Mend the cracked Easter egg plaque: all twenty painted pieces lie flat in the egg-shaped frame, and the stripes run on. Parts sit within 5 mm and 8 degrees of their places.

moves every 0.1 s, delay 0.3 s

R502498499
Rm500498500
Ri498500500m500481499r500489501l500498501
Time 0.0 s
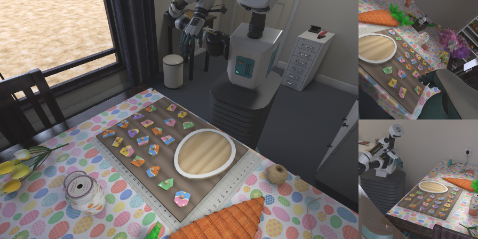C542 R516602489500600500442500418096t515488623i521606624m504606625r487607622l472604602e492587570

Ri496500500m500456485r500458494l502476507
Ri495500500m502445462r502437467l506446496
Rm502459456r503449447l507439468
Ri498500500m502482469r502477457l505461455
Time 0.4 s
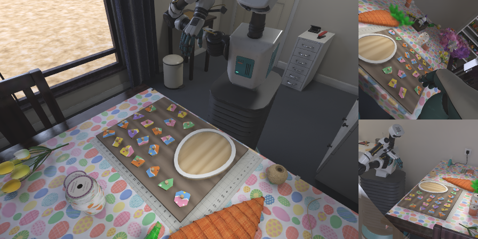C542 R516602489500600500442500418096t515488623i520606624m504594625r487599622l472602603e491588569

Rl501488464
Rm500499494r500500496l500500486
R502498498t500501500i500499500m500500495r500500495l500501494
R499501497t500511501i500489501
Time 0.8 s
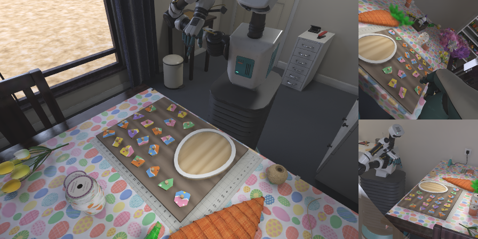C542 R516602489500600500442500418071t515488623i516605624m506544580r490540572l479537570e491587569

R494505494t500514501i500488501
R489509491t500515501i500485501
R488509489t500513500i500486500
R492505491t500513500i500487500
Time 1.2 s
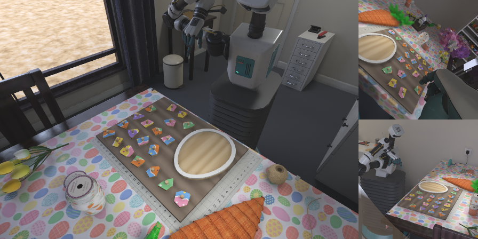C542 R516603489500600500442500418062t515494624i516598625m506544574r490540567l478539560e490588568

R498501495t500513500i500488500
R503498499t500512500i500488500
Rt500510500i500488500
Rt500509500i500490500
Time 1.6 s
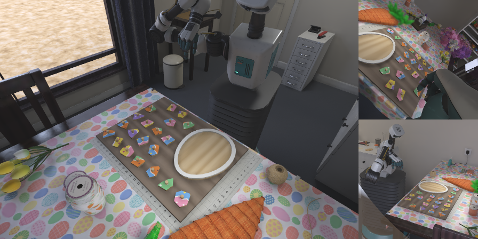C542 R511607486501600500442500418036t515511624i516581625m506544574r490540566l478539560e472600546

Rt500508500i500496500
Rt500503500i499497500
Rt500503500
R503495499t500502499i500495499m500500499r500501499l501501499e503496505
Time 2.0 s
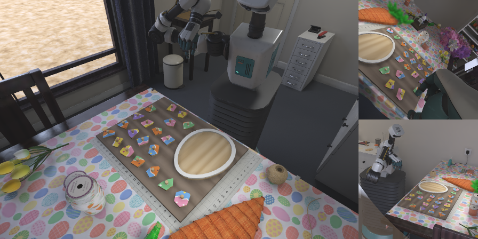C542 R511607486500600500442500418017t515524624i516567625m506543574r490540566l478539560e471601544

R504490500t500501500i500499500m500500501r500501500e503492506
R504484500500500501500t500501500m500500501e502487503
R504479499m500500501e500483499
R504474498e504477505
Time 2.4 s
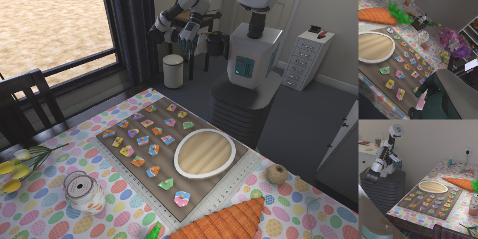C542 R511606486500600500442500418011t515528624i515564625m506543573r490540566l479539560e472600545

R504470498e510471517
R504467499e515466526
R504469499e508472513
R504471498e500479498
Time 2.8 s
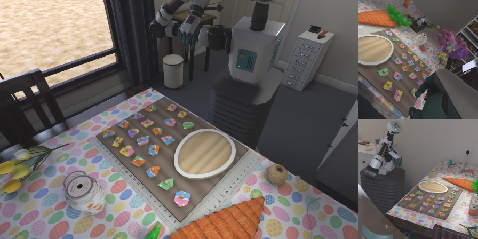C542 R511598487500600500443499418011t515528624i515565626m506543574r490541566l479540559e473593547

R503473496e493485485
R503473496e493485484
R503472496e496483489
R503473496e499480496
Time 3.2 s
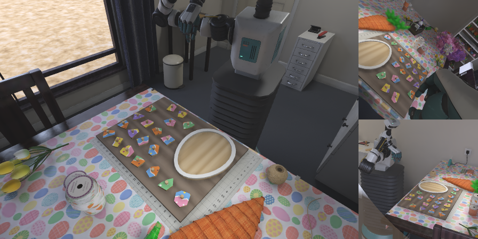C542 R511587487500600499443499418011t515528624i515565626m506543574r490541566l479540559e477581554

R504473497e500479498
R504472497e499480496
R504473496e497482490
R503473495e497482490
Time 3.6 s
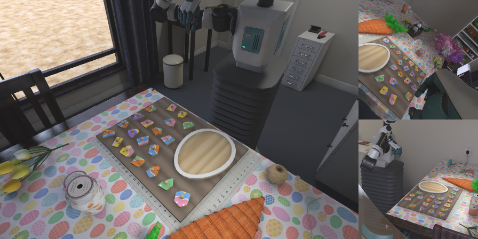C542 R511577487500600499443499418011t515528624i515565626m506543574r490541566l479540559e476573550

R503473496e500479496
R503473496e502477502
R503473497501501500500e502477502
R504474496e502477502
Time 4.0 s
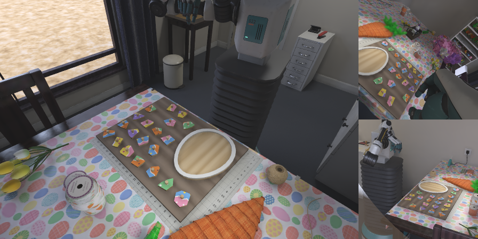C542 R511567487500600499443499418011t515528624i515565626m506543574r490541566l479540559e475566547

R504478496e501478502
R503483496e503480507
R503489496e503487507
Re502495505
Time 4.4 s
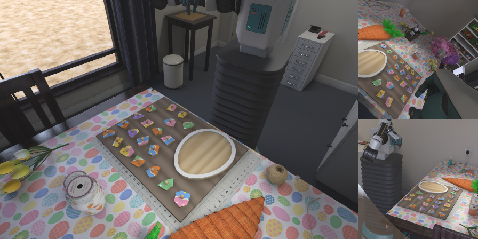C542 R511558487500600499442499418011t515528624i515565626m506543574r490541566l479540559e475556547

hold
hold
hold
hold
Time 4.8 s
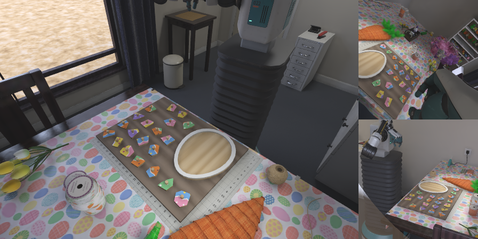C542 R511555487500600500442500418011t515528624i515565626m506543574r490541566l479540559e476551548

hold
B497502508
B490505523
B482509542
B476513556
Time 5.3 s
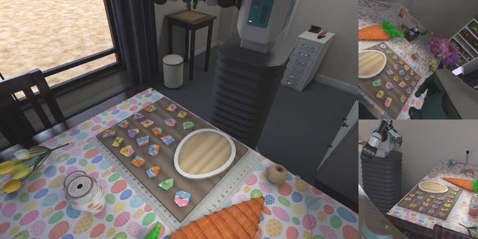C542 R511555487500600499442500418011t515528624i515565626m506543574r490541566l479540559e476551548

B473514564
B473514565
B477512556
B483509542
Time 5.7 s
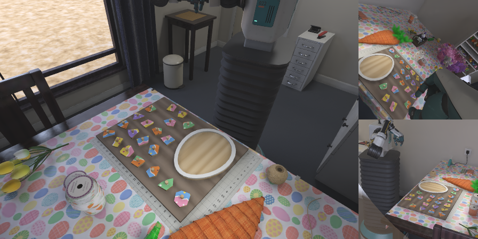C542 R520555480500600500453500412011t515528624i515565626m506543574r490541566l479540559e477551539

R499498497 B491505523
hold
hold
hold
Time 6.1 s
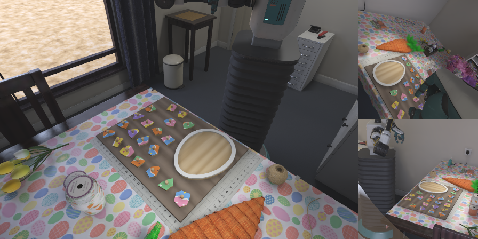C542 R533554475500600499467499406011t515528624i515565626m506543574r490541566l479540559e482551525

hold
hold
hold
hold
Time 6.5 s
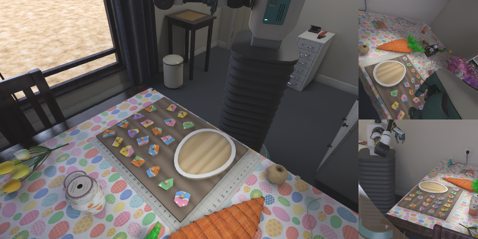C542 R532555474500600500467500406011t515528624i515565626m506543574r490541566l479540559e482551524

R504498498500500499500
R506498497501500497500e500500501
R509499498502501494500e500503498
R512499497502501492500e500504496
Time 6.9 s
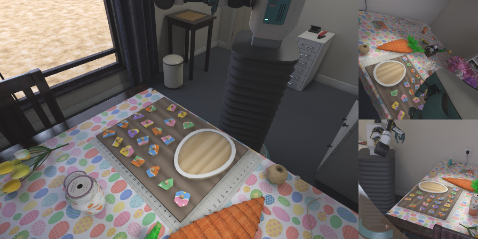C542 R532555475500600499467500406011t515528624i515565626m506543574r490541566l479540559e482551524

R514500498503501490500
R516499498504502488500
R518500499505503485500
R520499499506503483500
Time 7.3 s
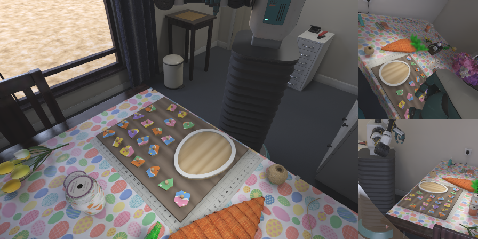C542 R535556475509600502466504406011t515528624i515565626m506543574r490541566l479540559e482551524

R521498500508504481500
R523496500509505478500
R524494500511507476500
R525491500513508474500
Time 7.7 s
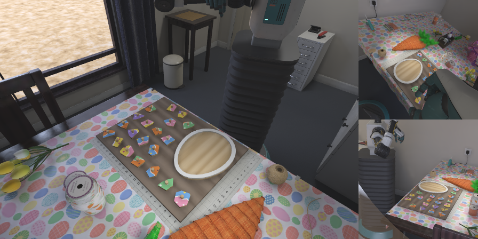C542 R542556475530595508465519408011t515528624i515565626m506543574r490541566l479540559e482553523

R524489500515509473500
R523486499517510472500
R522483498521511470500
R520479497523512469500
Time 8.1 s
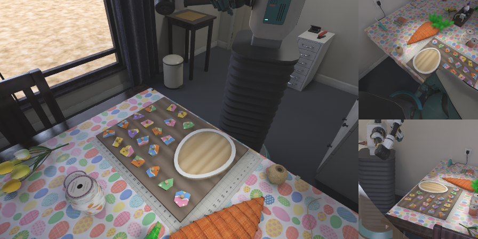C542 R552554476561578517467544417011t515528624i515565626m506543574r490541566l479540559e482557523

R517476494527513468500
R513474491530514467500
R508472487534515467500
R502471483537515467500
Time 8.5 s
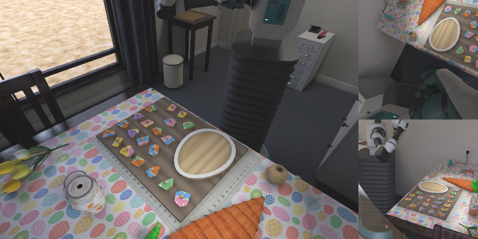C542 R560546477589540522481577438011t515528624i515566626m506543574r490541566l479540559e483562522

R496471479540514466500e506518503
R489473474543513465500
R482477469546511465500e506520505
R475481465550510465500e508518507
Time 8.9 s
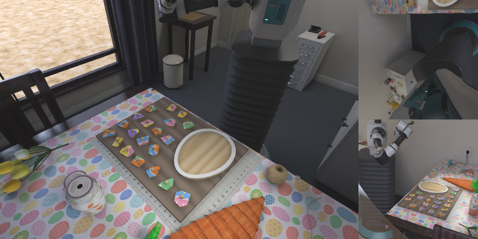C542 R562534472599486508515597482011t515528624i515566626m506543574r490541566l479540559e484567524

R469488462551508465500
R463496458553506464500
R458505457554503463500
R453515457555501460500
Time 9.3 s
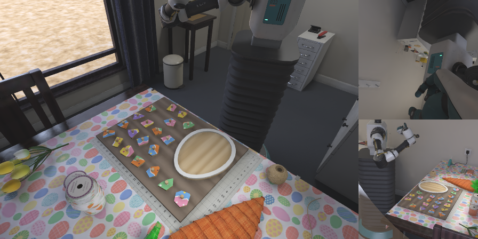C542 R553524458580447470560572534011t515528624i515566626m506543574r490541566l479540559e487575526

R450526458554499459500
R448537460554497458500
R447547464552495455500
R446557469550495453500
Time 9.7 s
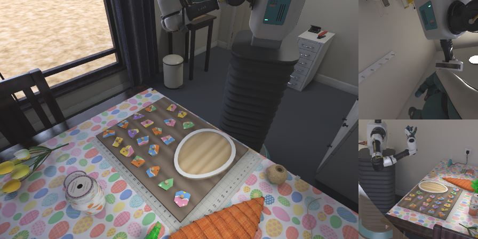C542 R533528441549452427581494558011t515528624i515566626m506543574r490541566l479540559e490582531

R443568473549496449500
R438581478548500446500
R432588480545508450500
R432584482539516464500
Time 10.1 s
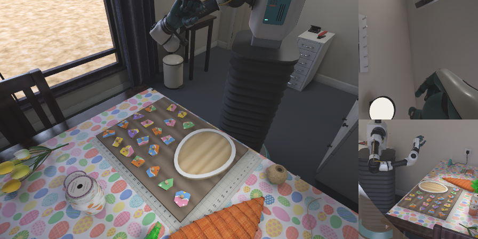C542 R510550427534487407546416529011t515528624i515566626m506543574r490541566l479540559e495588538

R438569484532520482500
R444557487528521495500
R449548490526519504500
R454543495525516507500e496496493
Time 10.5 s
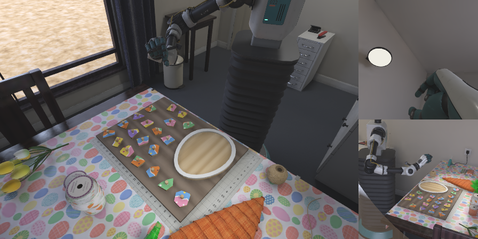C542 R482585420524522406485405473011t515528624i515566626m506543574r490541566l479540559e499590545

R457540500526514508500e494495493
R462538505525511507500
R467535510525508506500
R473535514524506505500
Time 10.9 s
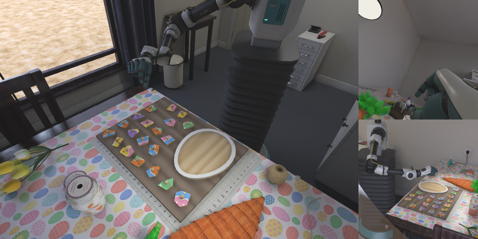C542 R461607418501555417477419446011t515528624i515566626m506543574r490541566l479540559e498590544

R478531516523503504500
R483529518522501502500
R487525520521500501500
R491523520519499501500
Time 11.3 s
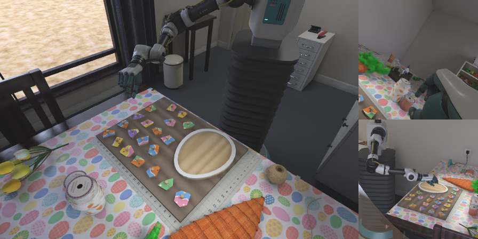C542 R447623424489579440475440424011t515528624i515566626m506543574r490541566l479540559e496588541

R494520520518497500500
R497517520516496499500
R499513519515496498500
R501512518514496498500
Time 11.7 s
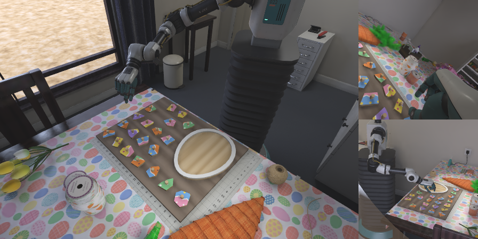C542 R442634433489593464476462410011t515528624i515566626m506543574r490541566l479540559e494586539

R502509517512495498500
R503507515510495498500
R503505514509495497500
R503504512508496497500
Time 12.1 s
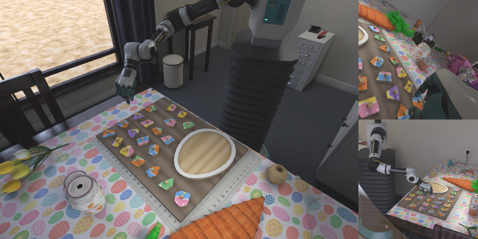C542 R442641441493598483481482404011t515528624i515566626m506543574r490541566l479540559e493585538

R503503510507496498500
R504502509505496498500
R504501507504497499500
R503499505503498499500
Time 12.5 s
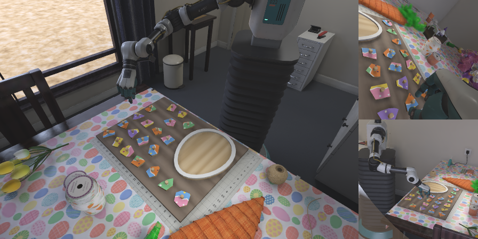C542 R442644447498600495487494401011t515528624i515566626m506543574r490541566l479540559e492584537

R502499503
hold
hold
hold
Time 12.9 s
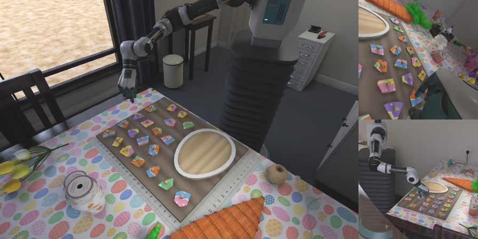C542 R443645450500600500491500400011t515528624i515566626m506543574r490541566l479540559e492583537

hold
hold
R502497500
R503496500
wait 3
R501506500
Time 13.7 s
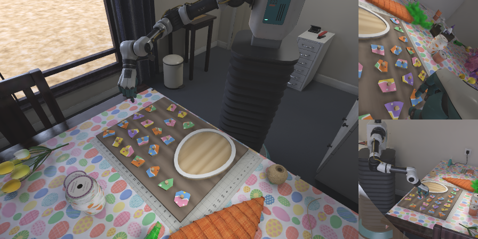C542 R443645450500600500491500400011t515528624i515566626m506543574r490541566l479540559e492582537

R501515500
R502526499
R501531499
R501532499
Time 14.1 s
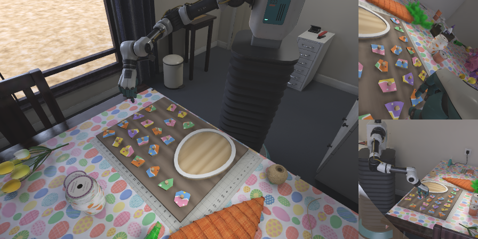C542 R444646450500600500491500400011t515528624i515566626m506543574r490541566l479540559e492583537

R501529500
R502521500
R502514500
hold
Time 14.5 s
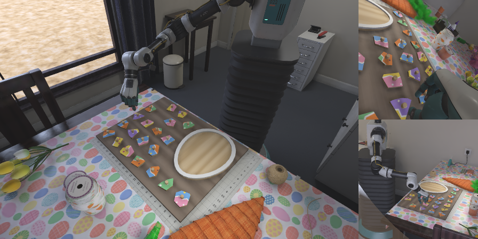C542 R443659450500600500491500400011t515528624i515566626m506543574r490541566l479540559e497593532

hold
R501498500
hold
hold
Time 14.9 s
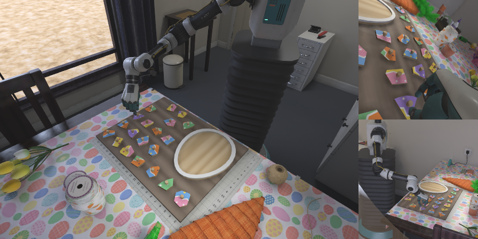C542 R444664449500600500491500400011t515528624i515566626m506543574r490541566l479540559e499598529

R501503501
R502507501i500499500
R502510501t500504499i500496499m500500499r500500499l500500499
R501508500t499505500i500495500m500501500r500499500l500499500
R501506500i500495500
R501503500t500503500i501496500
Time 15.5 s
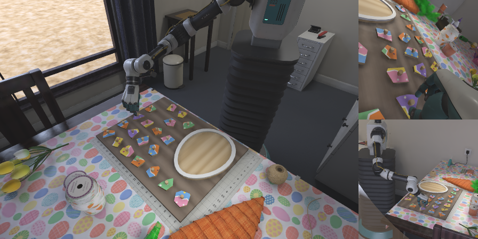C542 R444667450500600500491500400011t515528624i515565626m506543574r490541566l479540559e500599528

R501501500t500504500i500495500
Rt500504500i500495500m500499500r500501500
Rt500499500i500499500
Rt501502499i501497499m500500499r500501499l500501499
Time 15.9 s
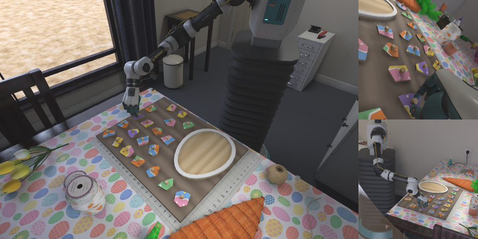C542 R444669450500600500491500400004t515533624i516559625m506544574r490540566l479539559e501600526

Rt501503499m500500497r500500497l500501498
R501493500t501506499i501496499
R502484500i500496499m500500497r500500497l501500498
R506474495500501500500t500505499m500500497
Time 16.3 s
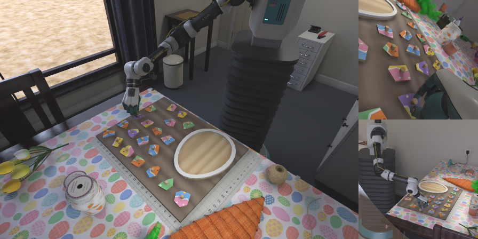C542 R444670450500600500491500400002t515533624i516558626m506544574r490541566l479539559e501601526

R514468486500503500500t500504499i500495499r500501498
R523469473500506500500l500500499
R534478461501509500500
R540488452500511500500
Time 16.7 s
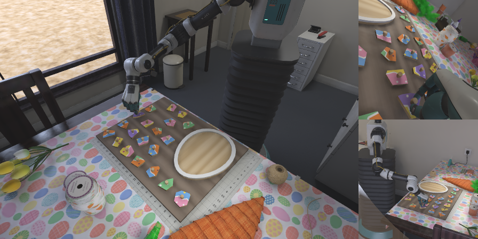C542 R445663448500600500490500401001t515535624i516558626m506544570r490540562l479539556e500598529

R543494448500513500500
R542497449500513500500
R543498448500512500500
R542498449500512500500
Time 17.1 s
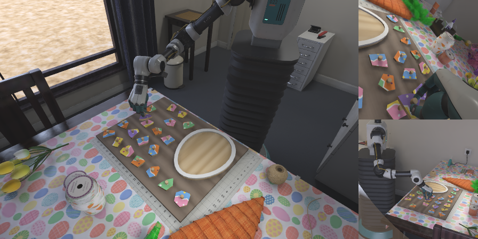C542 R458656432500600500477500403001t515535624i516558626m506544569r490541561l479540556e505605525

R542499449500512500500
R542499450500512501500
R542499450500512501500
R542498450500513501500
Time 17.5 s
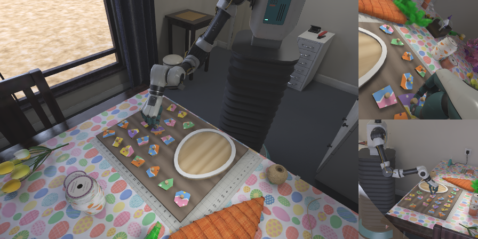C542 R474656411501600500460500408001t515535624i516558626m506544569r490541561l479540556e522618504

R542498450500513501500
R542498450500512501500
R540500453500511501500
R536504458500510500500
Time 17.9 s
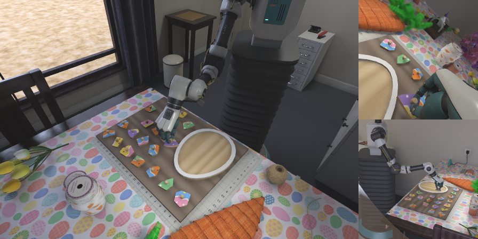C542 R490656390501600500445500417001t515535624i516558626m506544569r490541561l479540556e541619482

R530511466500509500500
R520516477500506501500
R511518489
R504514497499501500500
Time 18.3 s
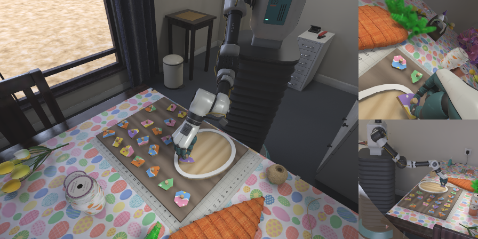C542 R505657372501600500433501426001t515535624i516558626m506544569r490541561l479540556e554611464

hold
hold
hold
hold
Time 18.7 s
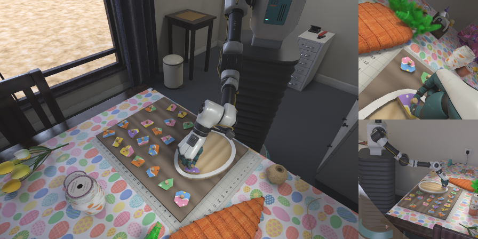C542 R509664367500600500430500429001t515535624i516558626m506544569r490541561l479540556e556605458

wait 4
R501499503498499502500
R502499505497498503500
R502500505497498502500
R502500502498499501500
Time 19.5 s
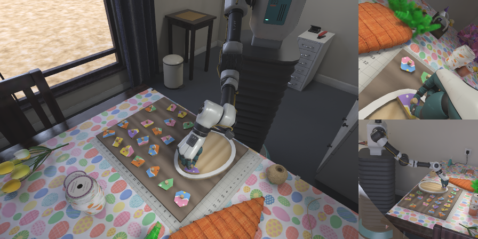C542 R509664367500600500430500429001t515535624i516558626m506544569r490541561l479540556e556605459

R501502501
R501504501
R500503499
R500503498t500503499
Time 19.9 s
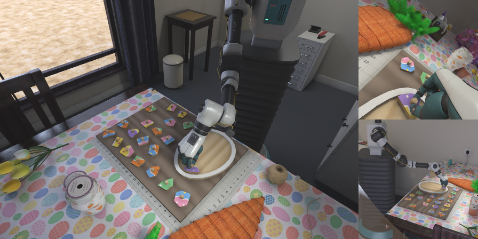C542 R509665368498600496432496427001t515535624i516558626m506544569r490541561l479540556e557609462

R501502499t500501500i500499500
R501501500t500499500i500501500
Rt500497500i500503500
Rt500495500i499505500
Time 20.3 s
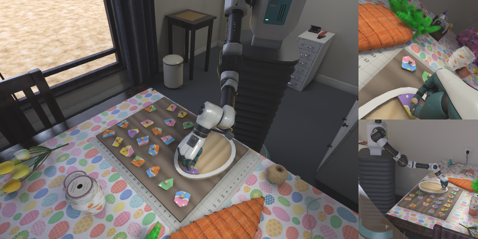C542 R509667368498600496432496427001t515534624i516558626m506544569r490541561l479540556e557608461

Rt500493500i499509499m500500502r500500502l500500502
Rt500497500i499506499r500499503
Rm500500502r500499503
Rm500500502r500500502l500500502
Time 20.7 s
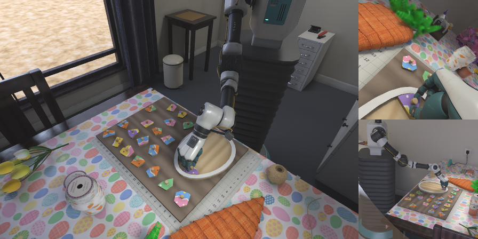C542 R509667367498600496432496427007t515530625i515561626m506544569r490541561l479540556e556608461

R501493501m500500502r500500502
R501484501i500499500m500500502
R493478507i500499500m500500502
R480476517
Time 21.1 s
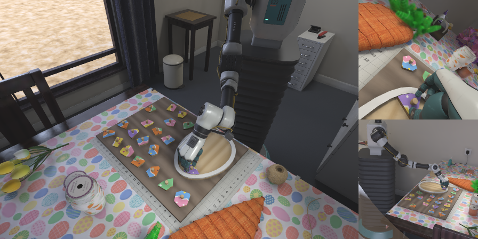C542 R509667367498600496432496427012t515528625i515566625m506544572r490540565l478539558e556608461

R465481529
R456487535501501500500
R450493540
R448496541501501499500
